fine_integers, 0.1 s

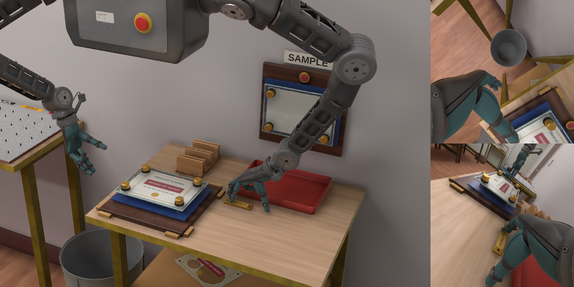R 174 -245 19, 0 2 -100, 4 100 2, 96, tips 15 -12 123, 24 104 125, 6 111 124, -10 40 66. L 89 241 94, 0 -87 -50, 0 -50 87, 96, tips 15 12 123, 24 -106 124, 6 -106 125, -10 -41 66. Base. Camera -1231 -764 1025, 80 36 -47, 42 -91 1
17419,-24544,1883,577,31399,312,9600,1546,-1225,12300,2387,10436,12478,633,11137,12386,-995,3995,6567,8911,24056,9391,20946,-36,-40,9600,1476,1207,12302,2403,-10612,12406,647,-10590,12515,-988,-4067,6550,0,0,0

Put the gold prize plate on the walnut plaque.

17214,-24790,2551,590,31442,21,9600,1538,-1239,12326,2386,10671,12382,633,10330,12586,-1044,4019,6529,8884,24052,9428,20947,-35,-45,9600,1482,1205,12303,2396,-10630,12460,639,-10605,12474,-987,-4046,6504,0,15,3
